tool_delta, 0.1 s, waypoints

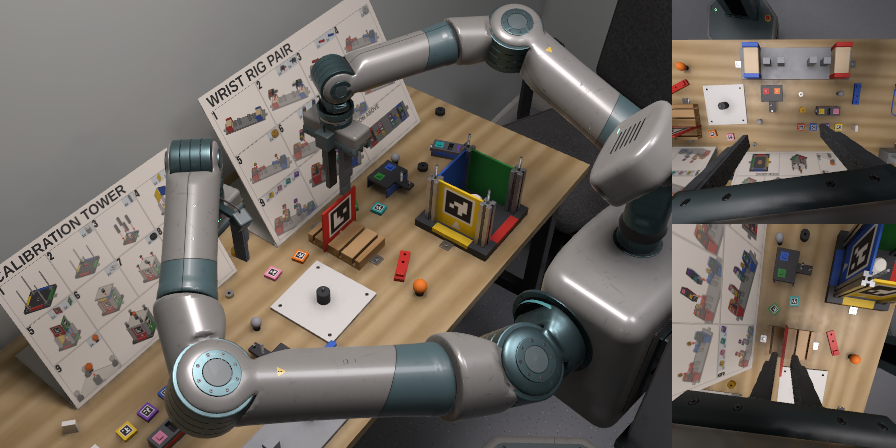R -24 1109 1200, 0 100 1, 78 0 -63, 24. L -222 1017 870, 0 100 0, -51 0 -86, 128. Base. Camera 1275, -2 71 70, 100 3 0

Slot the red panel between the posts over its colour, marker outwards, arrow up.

R500500510501500500500 L500499500500500501500 B501499500
